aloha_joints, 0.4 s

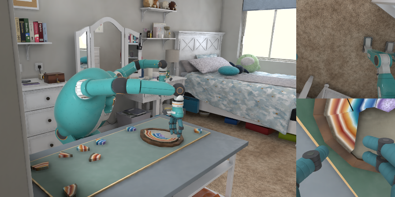R joints 126 59 -97 56 -76 86 77, 671 -312 64, 2 -10 -100, -57 82 -9, 44, tips 0 -31 146, 12 30 147, -12 30 147. L joints 58 106 -16 112 -73 95 -57, 427 406 110, 0 0 -100, 0 -100 0, 126, tips 0 75 145, 12 -74 147, -12 -74 147. Torso joints 343. Base. Camera 857 -1568 575, -26 93 -25, 96 27 2
[1.013, 1.855, -0.274, 1.949, -1.274, 1.657, -0.995, 1.00, 0.000, 0.075, 0.145, 0.012, -0.074, 0.147, -0.012, -0.074, 0.147, 2.196, 1.026, -1.698, 0.969, -1.323, 1.506, 1.351, 0.35, 0.000, -0.031, 0.146, 0.012, 0.030, 0.147, -0.012, 0.030, 0.147, 0.343, 0.000, 0.000, 0.000]

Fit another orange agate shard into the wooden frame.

[1.012, 1.854, -0.274, 1.947, -1.273, 1.657, -0.997, 1.00, 0.000, 0.075, 0.145, 0.012, -0.074, 0.147, -0.012, -0.074, 0.147, 2.196, 1.024, -1.699, 0.967, -1.323, 1.507, 1.351, 0.35, 0.000, -0.031, 0.146, 0.012, 0.030, 0.147, -0.012, 0.030, 0.147, 0.343, 0.041, 0.054, -0.041]
